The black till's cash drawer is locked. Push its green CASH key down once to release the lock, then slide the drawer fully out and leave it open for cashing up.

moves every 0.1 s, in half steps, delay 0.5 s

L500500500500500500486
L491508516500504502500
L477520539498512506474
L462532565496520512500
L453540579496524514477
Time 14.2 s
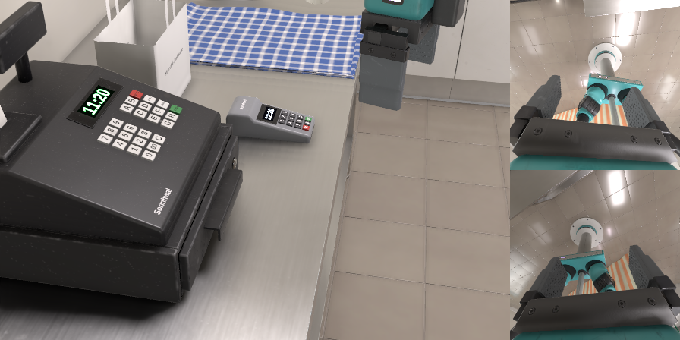C534 R576584517501600500547500588094 L532579402499600500546501589094

L449544586495526516500
L449544586495528516480
L449542588495528516500
L447544588495528516480
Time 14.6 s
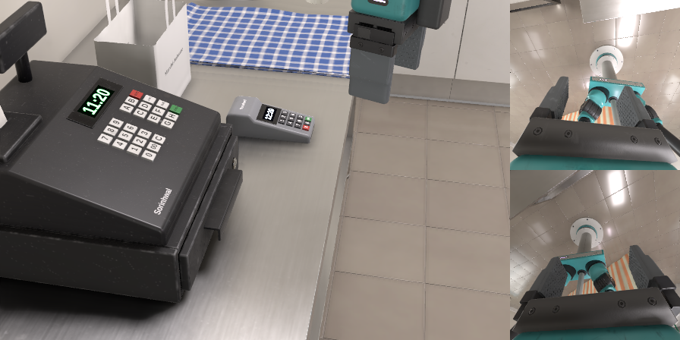C534 R576584517501600500547500588094 L528582407496600499552503586069

L447544590495528516500
L449542588495526516481
L447544590495528518500
L447544588495528518487
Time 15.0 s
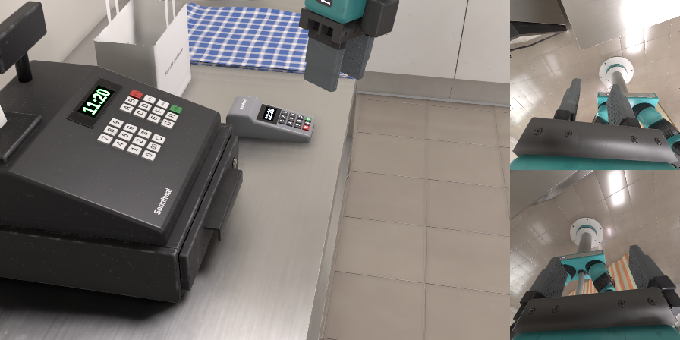C534 R576584517501600500547500588094 L518592426485599497567513573037

L447544590495528516500
L449544592495528516500
L449542590495528516500
L449542590495528518500
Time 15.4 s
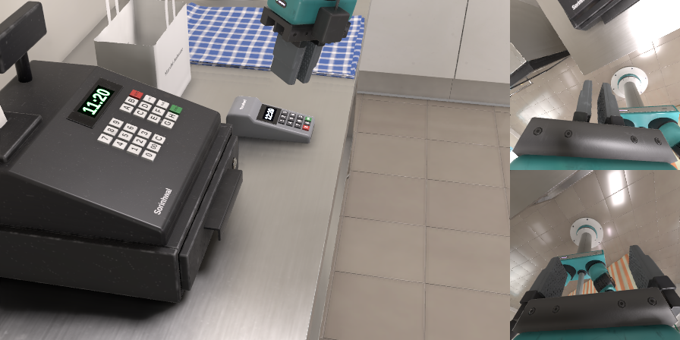C534 R576584517501600500547500588094 L507601446473596497579524557008

L447542590495528518500
L447544592495528516500
L447544590495526516500
L447546590495528518500
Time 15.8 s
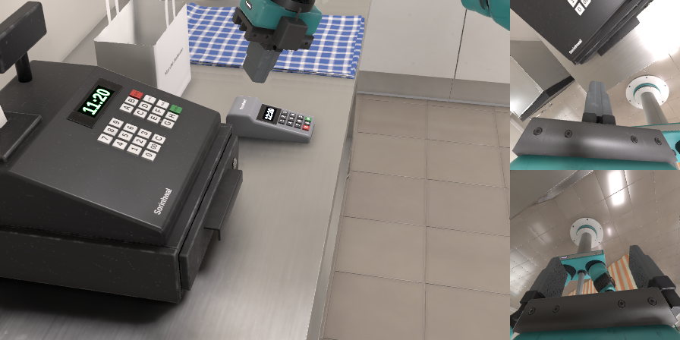C534 R576584517501600500547500588094 L496611466462592500585535538000

L451552587495528516500
L453558583495528516500
L453566581495528518500
L456570577495528518500
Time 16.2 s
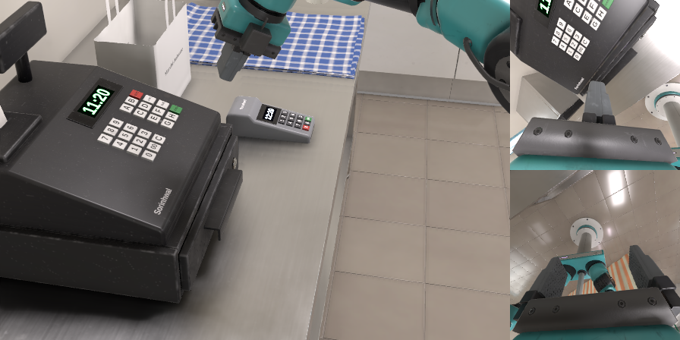C534 R576584517501600500547500588094 L485620485452587506587546519000

L462564563498524514500
L470548547498518510500
L481528529498512508500
L494512512
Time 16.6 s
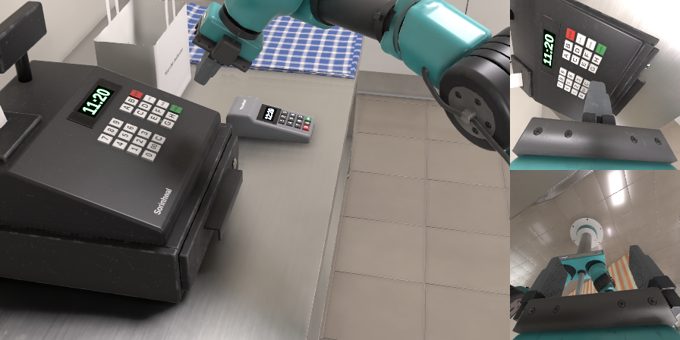C534 R576584517501600500547500588094 L475632504444582514582557499000

hold
hold
hold
L494508498
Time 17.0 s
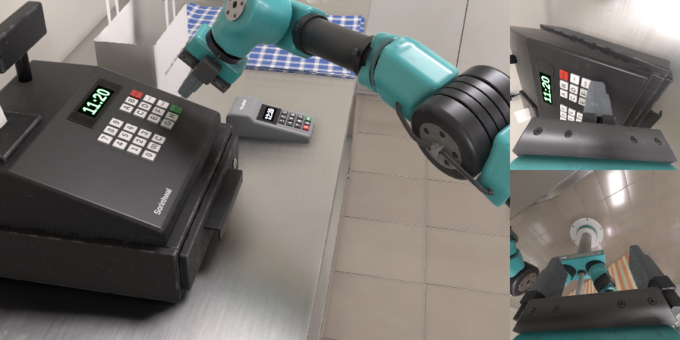C534 R576584517501600500547500588094 L468645517440577521576563484000

L488516496
L486520496
L488518498
L492518500
L496514500
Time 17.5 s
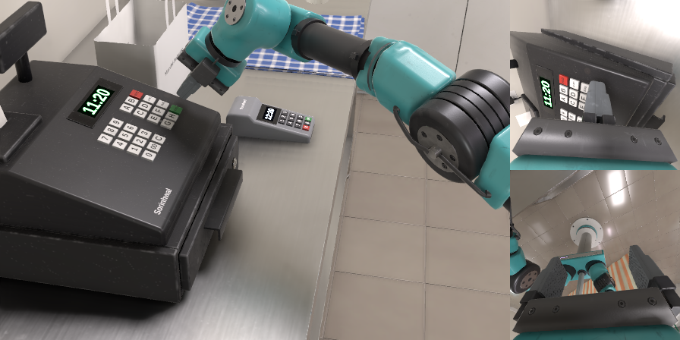C534 R576584517501600500547500588094 L467645517439576521575564483000

L498510500
L498510500
hold
L498508500
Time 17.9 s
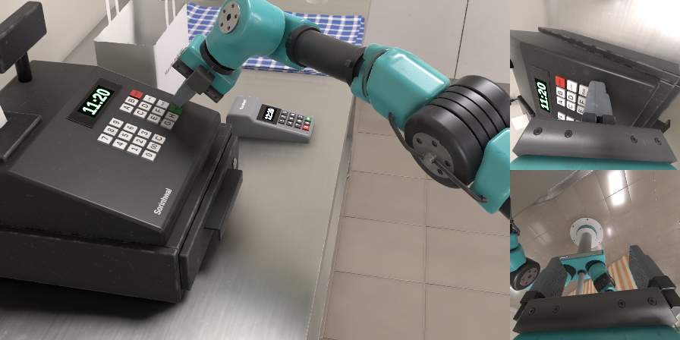C534 R576584517501600500547500588094 L465649517439576521575564483000

hold
hold
L502496500
L506484498
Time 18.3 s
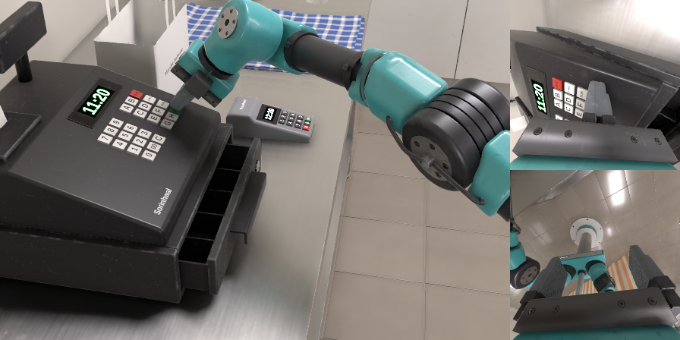C534 R576584517501600500547500588094 L464650517439576521574565483000

L514468490500500496500
L521462479498500492500
L526474453496498488500
L530500427493498484500
L533510409491498480500
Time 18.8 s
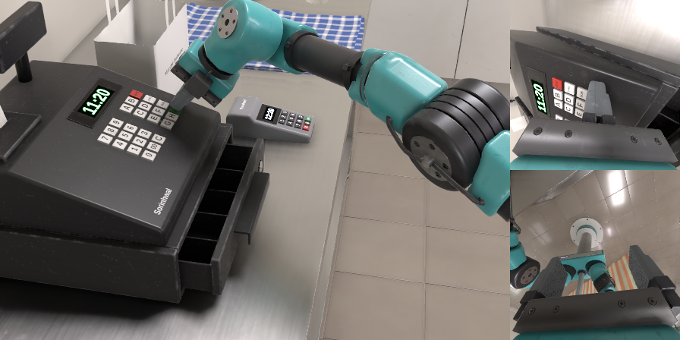C534 R576584517501600500547500588094 L464650517439576521575565483000

L535516405491498478500
L537516403493498476500
L537522405491498476500
L536544423491498476500
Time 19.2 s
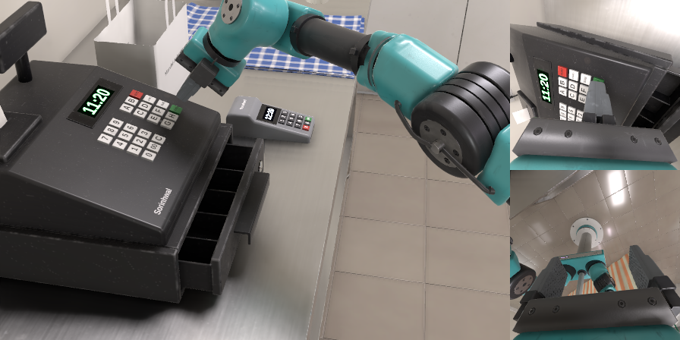C534 R576584517501600500547500588094 L469644512443580520578560483000

L536566447491498478500
L527566471493498482500
L516552489494498486500
L508530498496500492500
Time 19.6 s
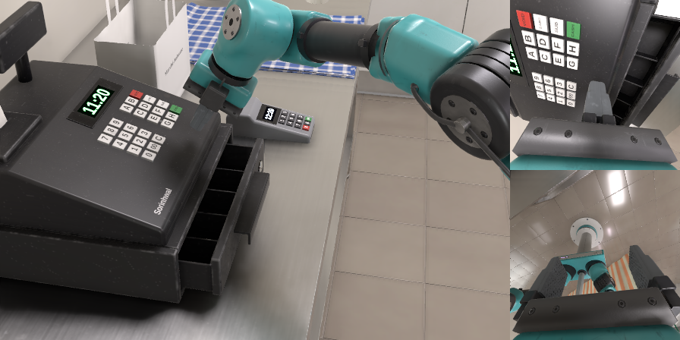C534 R576584517501600500547500588094 L476647491456589514587546481000

hold
L500500500
hold
L500502500
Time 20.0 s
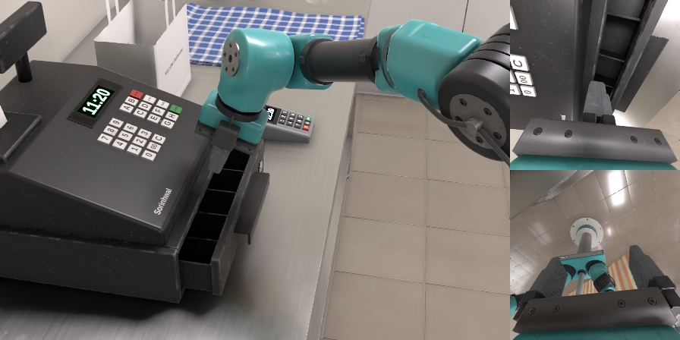C534 R576584517501600500547500588094 L483658479470595507593531480000

L498516500
L496532502
L496540502
L496538500
L500534498
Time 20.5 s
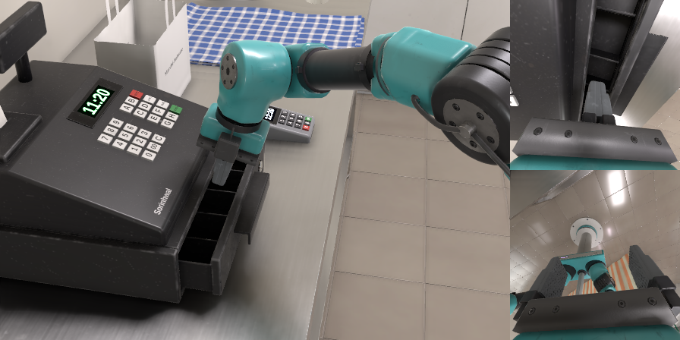C534 R576584517501600500547500588094 L484662478473596506594528479000

L506526498
L516514497
L526504495500500498500
L544498491500500496500
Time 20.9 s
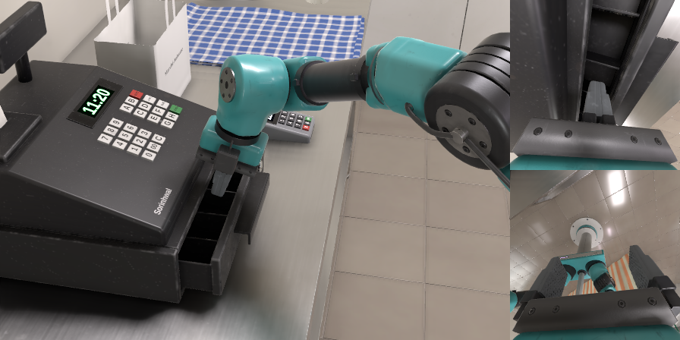C534 R576584517501600500547500588094 L483669478473596506594528479000

L562500486498500494500
L583500481498500494500
L597500479498500492500
L601500479498500492500
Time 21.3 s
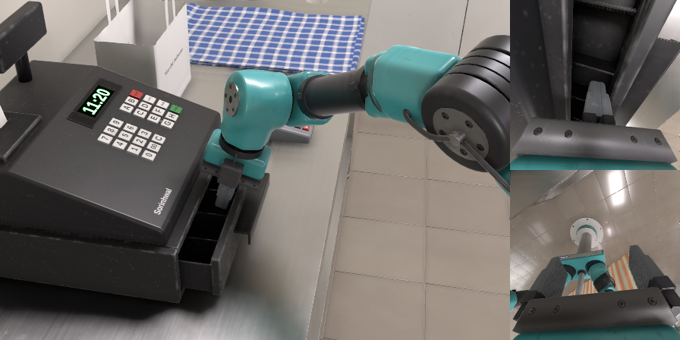C534 R576584517501600500547500588094 L486674478473596506594527479000

L603500479498500492500
L605500477498500492500
L605500477498500490500
L597500479498500492500
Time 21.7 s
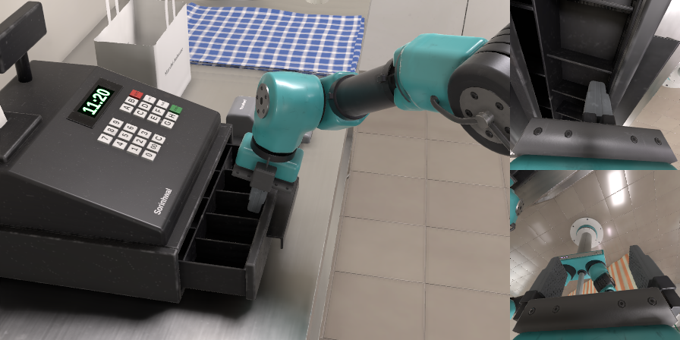C534 R576584517501600500547500588094 L501674474477597505595523479000

L591500481498500492500
L577500484498500492500
L564500486498500494500
L546500489498500496500
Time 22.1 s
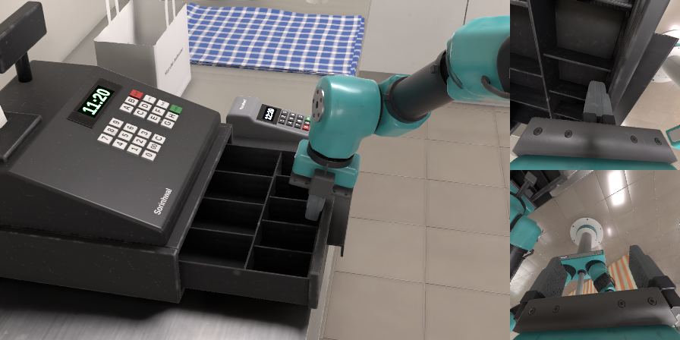C534 R576584517501600500547500588094 L523674469483598504596518479000

L532500493
L520500497500500498500
L512500498
L504500500
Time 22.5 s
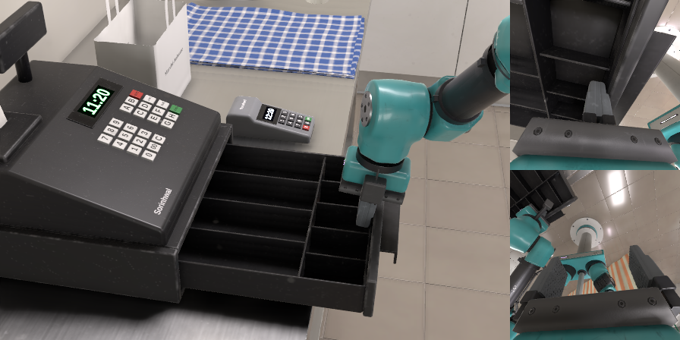C534 R576584517501600500547500588094 L542674465488599503597512479000

hold
hold
L500488500
L496474502
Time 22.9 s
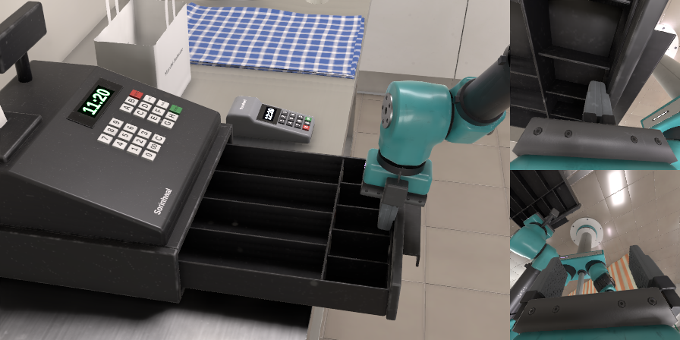C534 R576584517501600500547500588094 L548674464490599502597511479000

L496450502
L500432500500500498540
L506414498500500498540
L510408498500502500540
L512412498500502500540
L510426498500500500540
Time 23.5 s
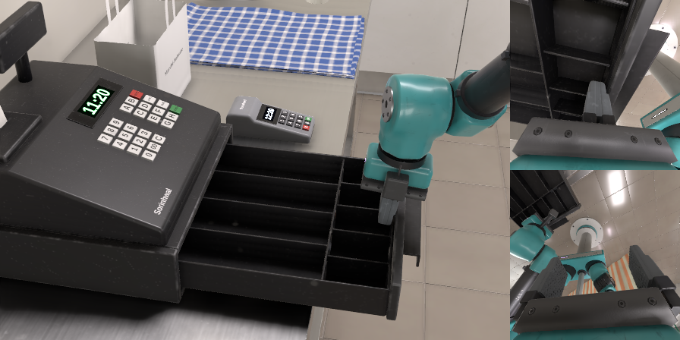C534 R576584517501600500547500588094 L548670464490599502597510479000

L508446498500500500540
L506466500498500500540
L502484500498500500540
L500496500500500500540
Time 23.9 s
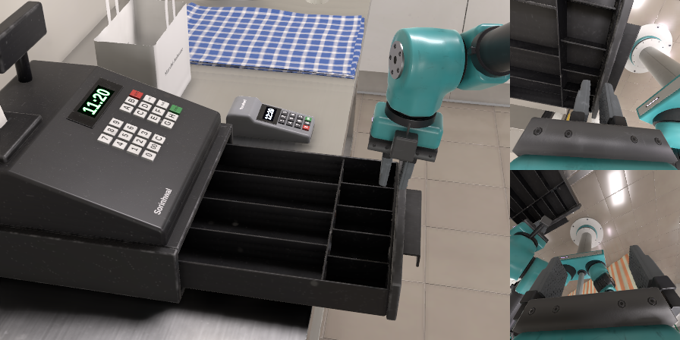C534 R576584517501600500547500588094 L549651464490599503597510478022

hold
hold
hold
hold
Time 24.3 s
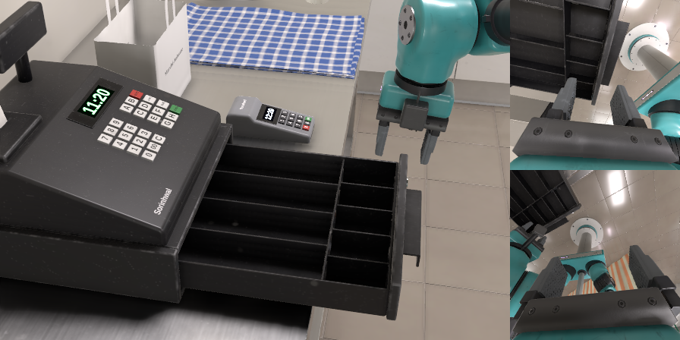C534 R576584517501600500547500588094 L551641463490599502597510478058

hold
hold
hold
hold
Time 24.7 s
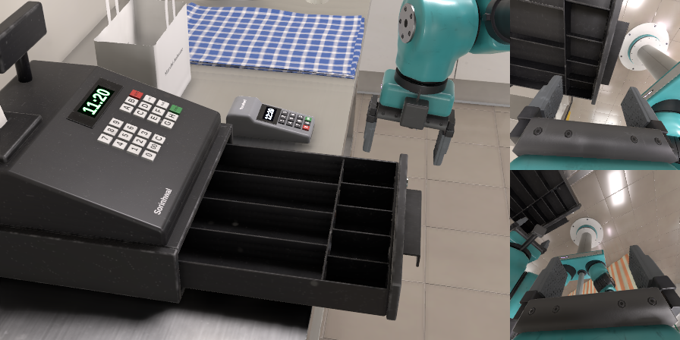C534 R576584517501600500547500588094 L551641463490599502597510478093

hold
hold
hold
hold
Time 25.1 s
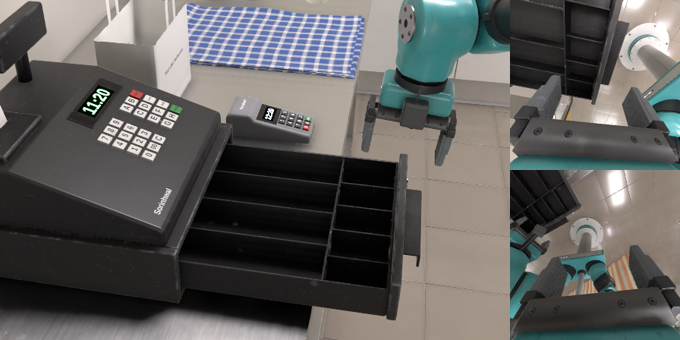C534 R576584517501600500547500588094 L551641463490599502597510478093

hold
hold
hold
hold
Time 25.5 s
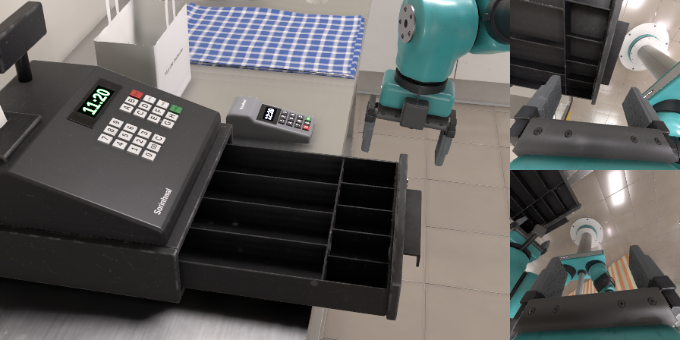C534 R576584517501600500547500588094 L551641463490599502597510478093

done
